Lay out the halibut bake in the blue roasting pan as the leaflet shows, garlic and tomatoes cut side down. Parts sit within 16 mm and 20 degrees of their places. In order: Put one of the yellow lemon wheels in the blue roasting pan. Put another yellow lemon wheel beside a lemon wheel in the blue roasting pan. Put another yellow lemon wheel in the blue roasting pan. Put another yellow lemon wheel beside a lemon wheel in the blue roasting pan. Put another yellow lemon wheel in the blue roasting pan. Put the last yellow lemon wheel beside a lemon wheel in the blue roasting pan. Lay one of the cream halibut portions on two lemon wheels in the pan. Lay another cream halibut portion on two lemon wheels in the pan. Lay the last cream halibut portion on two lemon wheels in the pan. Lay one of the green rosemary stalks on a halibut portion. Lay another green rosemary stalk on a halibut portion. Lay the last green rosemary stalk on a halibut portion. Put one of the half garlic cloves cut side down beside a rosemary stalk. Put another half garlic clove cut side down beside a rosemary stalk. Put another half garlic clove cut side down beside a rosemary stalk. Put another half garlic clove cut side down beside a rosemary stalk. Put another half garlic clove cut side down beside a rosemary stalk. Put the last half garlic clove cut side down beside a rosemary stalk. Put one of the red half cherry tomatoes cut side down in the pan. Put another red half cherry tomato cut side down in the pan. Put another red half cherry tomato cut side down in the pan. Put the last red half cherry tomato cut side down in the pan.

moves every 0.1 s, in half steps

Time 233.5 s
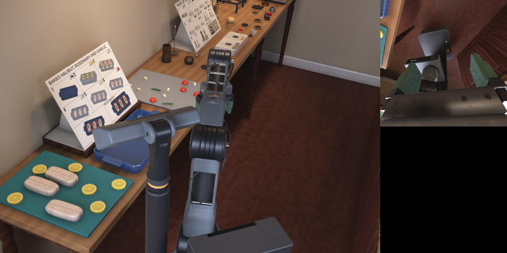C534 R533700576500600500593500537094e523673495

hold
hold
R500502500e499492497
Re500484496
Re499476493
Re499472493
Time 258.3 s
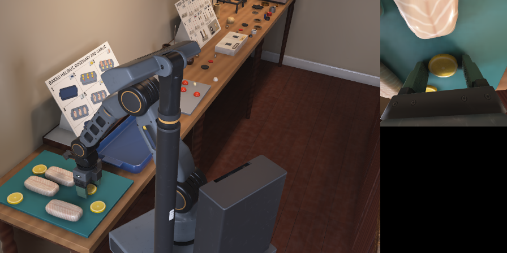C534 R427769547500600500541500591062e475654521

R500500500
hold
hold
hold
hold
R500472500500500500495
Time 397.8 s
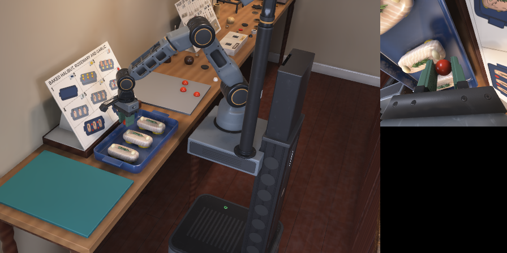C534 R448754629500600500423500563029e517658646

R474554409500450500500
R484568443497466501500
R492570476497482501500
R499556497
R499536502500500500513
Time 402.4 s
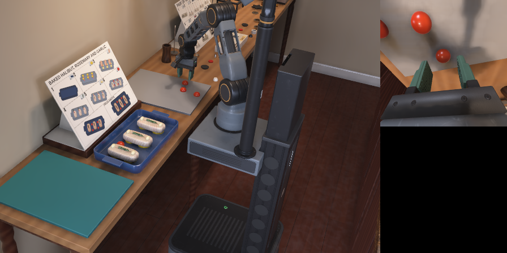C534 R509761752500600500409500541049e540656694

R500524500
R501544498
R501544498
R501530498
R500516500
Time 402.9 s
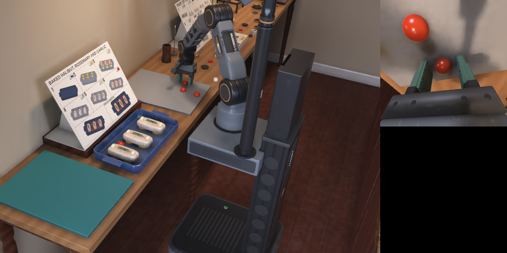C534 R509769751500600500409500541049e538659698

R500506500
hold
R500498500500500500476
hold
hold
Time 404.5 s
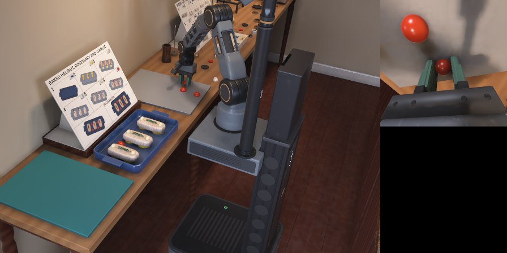C534 R509769751500600500409500541029e538659698

R500470500
R499440493
R493426465
R484436434
R475456410
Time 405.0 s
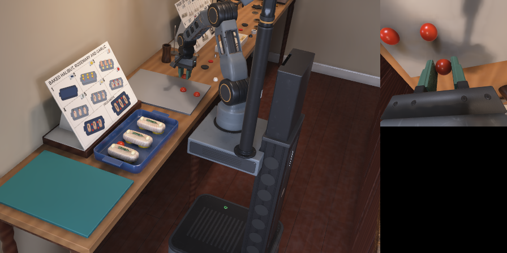C534 R507756745500600501409500541029e541653688

R472476395
R471490387
R471498387
R472500390
R471502387
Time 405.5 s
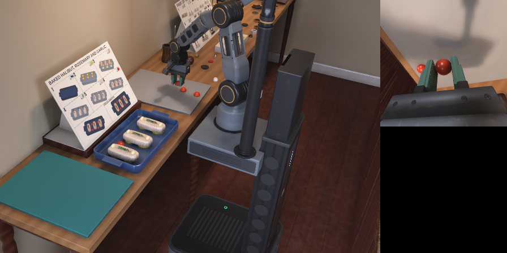C534 R499753717500600501409500541029e545647672

R471500387
R471500387
R470502389
R470502389
R470500389
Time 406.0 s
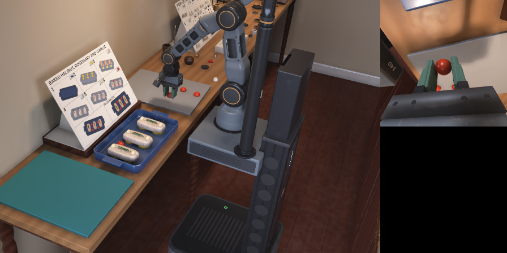C534 R491753688500600501409500541029e547645663

R471500387
R469502387
R469502387
R469500387
R471500387
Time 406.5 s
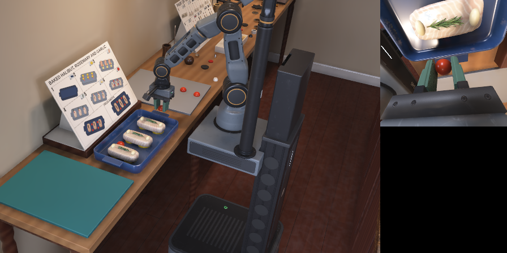C534 R482753659500600501409500541029e545645657

R468502388
R468502388
R469502387
R471502387
R468506388
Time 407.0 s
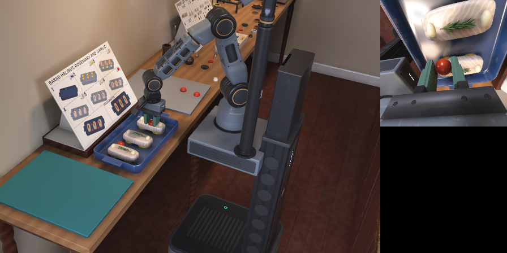C534 R474753630500600501409500541029e536648649

R467514390
R471534396
R477554411
R485568444
R492570476
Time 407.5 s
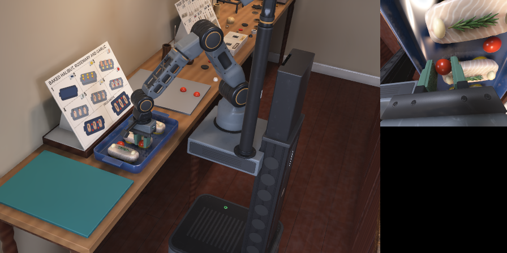C534 R468763607501600501409500541029e523656637

R497554496
R500534500499500502513
hold
R500504500
hold
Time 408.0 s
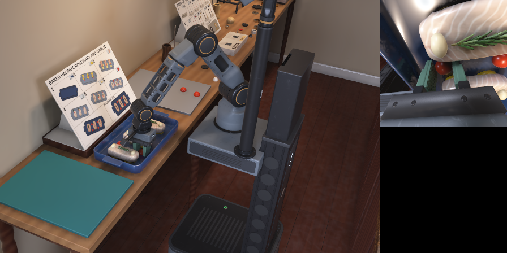C534 R467771606500600500409500541036e519660634

hold
hold
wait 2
R500470500
R502440505500500500507
R508422529
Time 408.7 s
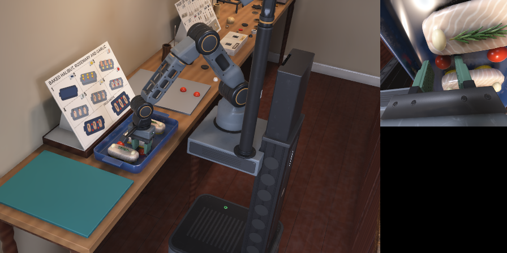C534 R467765606500600500409500541042e522657636

R517428560
R524448588
R529470604
R530488611
R531496613
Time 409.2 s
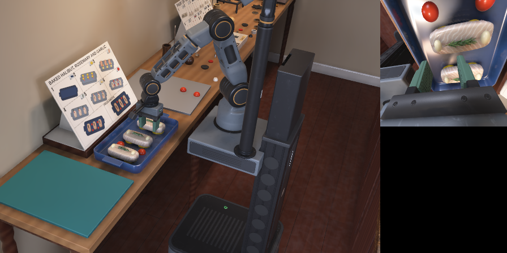C534 R474753628499600500409500541049e536648649

R532500612
R534500613
R536500612
R539500611
R543502608
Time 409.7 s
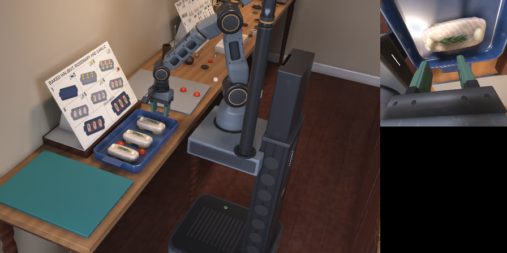C534 R484753657499600499409500541049e546645657

R544502609
R547500608
R551500605
R554502603
R556502603
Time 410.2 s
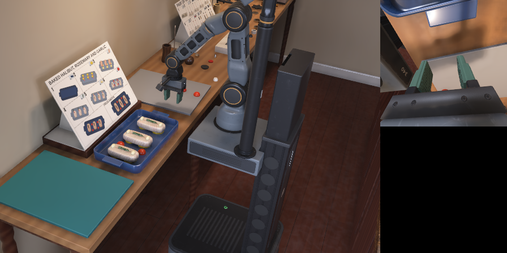C534 R497753684499600499409500541049e553644660

R560500601
R562500600
R562502600
R562504600
R562508600
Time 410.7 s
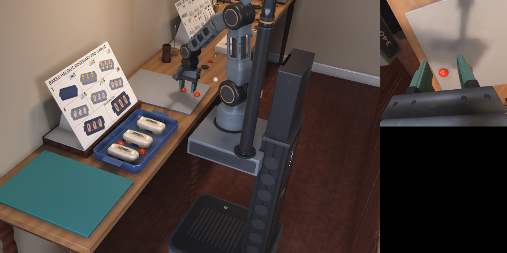C534 R513753709499600499409499541049e554644664

R560516595
R543532570
R526544542
R511534519
hold
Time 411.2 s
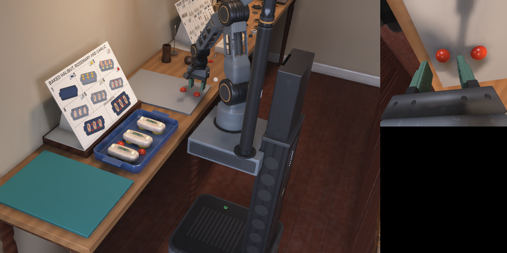C534 R523761724500600500409500541049e550647676

hold
R500500500
R500504500
R501522498
R502540496
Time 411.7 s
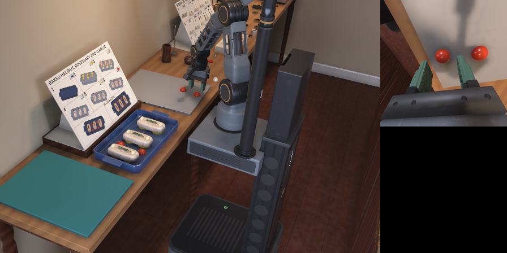C534 R523762724500600500409499541049e550647677

R502542496
R501532498
R501516498
hold
hold
R500500500500500500476
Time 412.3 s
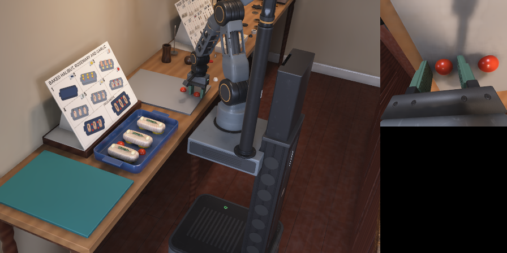C534 R524769724500600500409500541049e547649682

hold
hold
hold
hold
hold
hold
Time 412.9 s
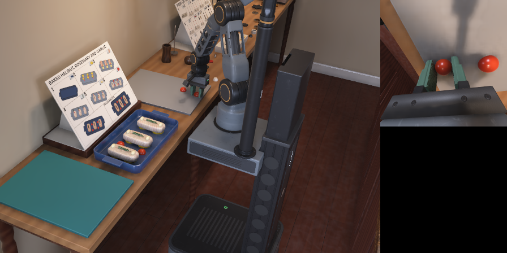C534 R524769724500600500409500541030e547649682

hold
hold
R500500500500500500494
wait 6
R498468499
R494438495
R477426471
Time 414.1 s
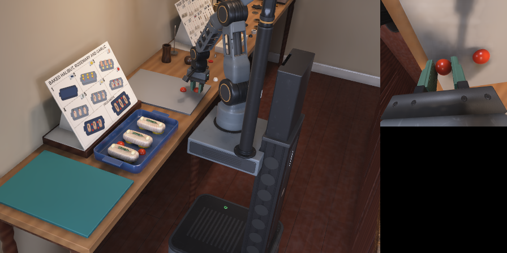C534 R523761723500600501409499541029e550647677

R456436445
R440456423
R432476413
R428492406
R426498406
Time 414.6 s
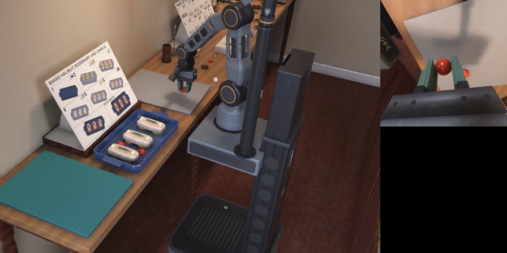C534 R506753702500600501409500541029e554644664

R426502406
R425502407
R427502408
R428500406
R426500406
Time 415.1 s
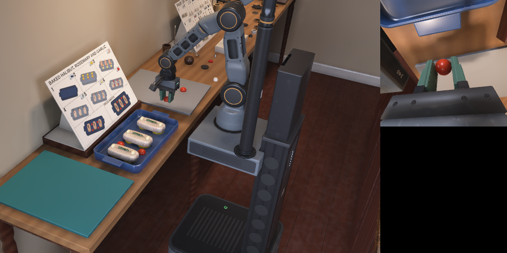C534 R486753679500600501409500541029e547645662

R425502407
R426502406
R426502406
R426506406
R427514408
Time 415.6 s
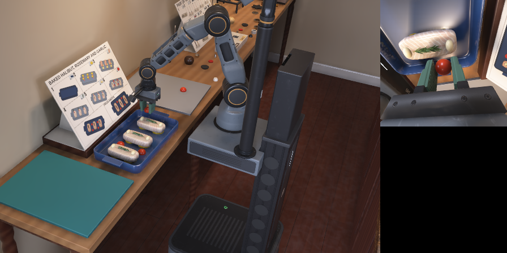C534 R467753655500600501409500541029e534649657

R431534414
R439552425
R461568452
R484570479
R497556496
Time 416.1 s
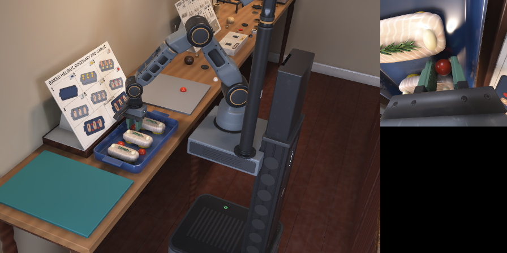C534 R456768642500600500409500541029e517657651

R500536500500500500513
R500516500
hold
hold
hold
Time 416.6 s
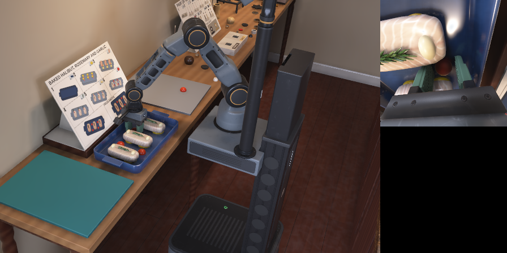C534 R456771642500600500409500541042e514660650

hold
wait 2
R500470500
R503442504500500500507
R513424524
R526428551
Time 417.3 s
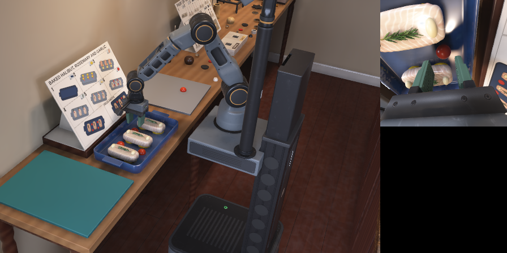C534 R458759645500600500409500541042e520655652

R538446577
R549468591
R551486599
R553496600
R553500600
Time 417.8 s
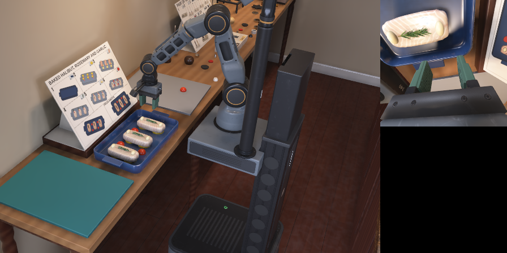C534 R471753669500600500409500541049e534648660

R553502600
R552502602
R552502602
R552500602
R553500600
